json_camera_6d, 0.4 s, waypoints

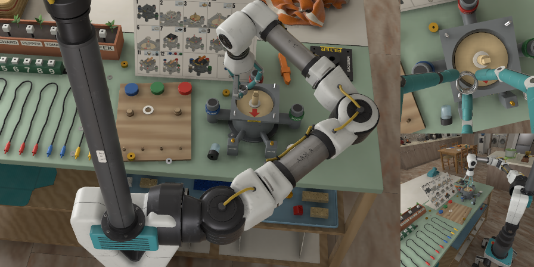R 128 -137 1575, 14 39 91, 68 63 -38, 27, tips 0 -19 199, 16 10 199, -19 11 199. Base. Camera 1411, -2 -57 -82
{"arm": {"position": [0.128, -0.137, 1.575], "rotation": [0.717, -0.672, 0.183, 0.683, 0.626, -0.376], "gripper": 0.027, "thumb": [0.000, -0.019, 0.199], "index": [0.016, 0.010, 0.199], "middle": [-0.019, 0.011, 0.199]}, "base": [0.000, 0.000, 0.000]}

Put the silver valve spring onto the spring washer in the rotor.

{"arm": {"position": [0.171, -0.145, 1.594], "rotation": [0.723, -0.666, 0.184, 0.677, 0.627, -0.386], "gripper": 0.012, "thumb": [0.000, -0.012, 0.197], "index": [0.007, 0.005, 0.196], "middle": [-0.008, 0.004, 0.196]}, "base": [0.000, 0.000, 0.000]}
